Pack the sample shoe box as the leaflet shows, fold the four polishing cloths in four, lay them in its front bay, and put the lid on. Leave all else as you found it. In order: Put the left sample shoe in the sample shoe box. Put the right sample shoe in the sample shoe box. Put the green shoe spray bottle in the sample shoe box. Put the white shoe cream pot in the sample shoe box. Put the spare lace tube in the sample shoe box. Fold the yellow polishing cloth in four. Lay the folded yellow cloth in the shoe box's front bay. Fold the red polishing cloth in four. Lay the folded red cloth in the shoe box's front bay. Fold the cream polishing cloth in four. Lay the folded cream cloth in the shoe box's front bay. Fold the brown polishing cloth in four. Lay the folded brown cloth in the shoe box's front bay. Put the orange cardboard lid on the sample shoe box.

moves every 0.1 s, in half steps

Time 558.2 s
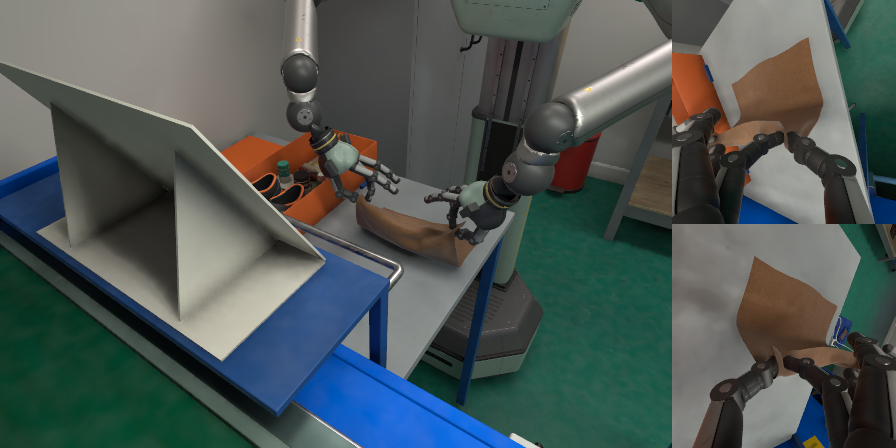C538 R508648465553584487583446486000t500489644i523577645m500506644r477578645e476551543 L554647433471584546540554426000t500509644i523423645m500494645r477423646e638557429

R509516518503500499500 L510520516501500498500
R513512523503500499500 L515516524503500499500
R516510529503500499500 L518512530503500499500
R522508532504500497500 L520510531503500499500
R523508534 L521512533503500499500
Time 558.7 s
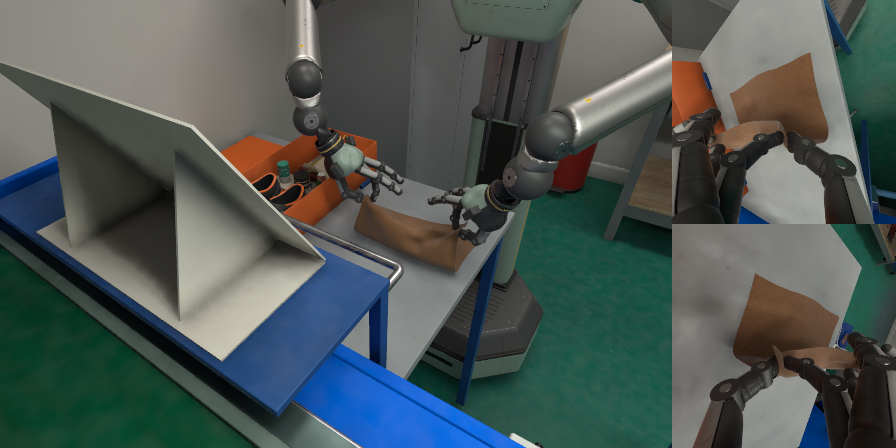C538 R512652471554583489582445484000t500489644i523577645m500506644r477578645e475553547 L557651439472583548541556427000t500509644i523423645m500494645r477423646e642560430

R518510530501500498500 L520514531
R517514527501500498500 L517514527501500498500
R518516525504500497500 L518516525504500497500
R518518525 L518518525504500497500
R517518524501500498500 L517518524
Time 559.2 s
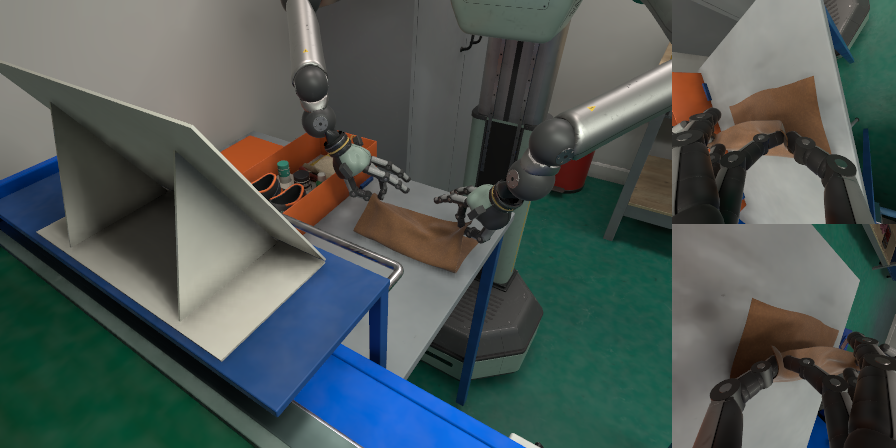C538 R516656479555583491581444483000t500489644i523577645m500506644r477578645e474556551 L562656446473583550542556429000t500509644i523423645m500494645r477423646e646563430

R517520527501500498500 L517520524501500498500
R517522524503500499500 L514520521503500499500
R514522521 L514522521503500499500
R515524519 L515524519
R513526518 L513524518
